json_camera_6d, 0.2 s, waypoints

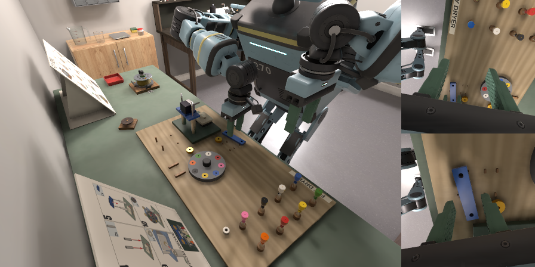R 121 -12 733, 0 78 63, -71 44 -54, 38. L 231 -27 483, 3 77 64, -83 38 -42, 54. Base. Camera 522, -3 -77 -64
{"right": {"position": [0.121, -0.012, 0.733], "rotation": [0.699, 0.449, -0.556, -0.715, 0.442, -0.542], "gripper": 0.038}, "left": {"position": [0.231, -0.027, 0.483], "rotation": [0.564, 0.514, -0.647, -0.826, 0.380, -0.417], "gripper": 0.054}, "base": [0.000, 0.000, 0.000]}

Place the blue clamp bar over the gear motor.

{"right": {"position": [0.121, -0.012, 0.733], "rotation": [0.699, 0.449, -0.556, -0.715, 0.442, -0.541], "gripper": 0.037}, "left": {"position": [0.231, -0.027, 0.483], "rotation": [0.563, 0.514, -0.647, -0.826, 0.380, -0.417], "gripper": 0.054}, "base": [0.000, 0.000, 0.000]}
